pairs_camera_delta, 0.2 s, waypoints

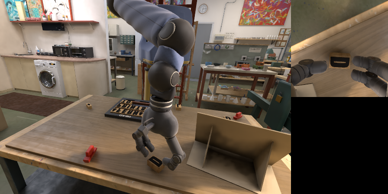R 35 194 442, -3 93 36, -74 -27 61, 46, tips 0 -35 158, 15 34 161, -15 34 160. Base. Camera 1266, 3 -93 -36

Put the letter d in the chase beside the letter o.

position x=-1 y=+9 z=+4 rotation rx=-0.1 ry=+0.1 rz=+0.2 grip=-2 thumb thumb_x=+0 thumb_y=+1 thumb_z=+0 index index_x=+0 index_y=-2 index_z=+0 middle middle_x=+0 middle_y=-2 middle_z=+0 | base forward=+0 left=+0 turn_left=+0.0
